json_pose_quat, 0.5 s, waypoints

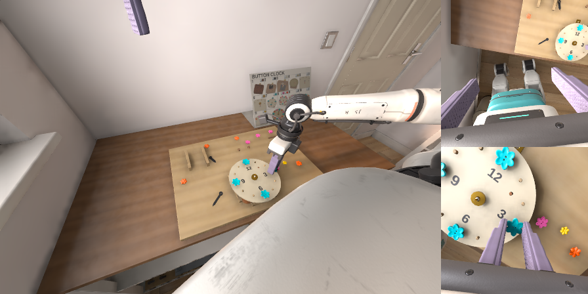R 295 -427 83, 0 0 -100, 18 -98 0, 27. L 340 -30 531, 0 0 -100, 0 -100 0, 128. Base. Camera 136 -49 541, 57 -43 -70, -60 -80 0
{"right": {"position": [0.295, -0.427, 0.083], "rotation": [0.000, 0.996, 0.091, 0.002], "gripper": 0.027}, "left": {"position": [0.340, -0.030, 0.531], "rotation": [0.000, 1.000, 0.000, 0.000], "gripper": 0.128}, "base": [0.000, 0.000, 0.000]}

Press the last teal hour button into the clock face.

{"right": {"position": [0.295, -0.427, 0.069], "rotation": [0.000, 0.995, 0.099, 0.002], "gripper": 0.018}, "base": [-0.001, 0.000, 0.000]}
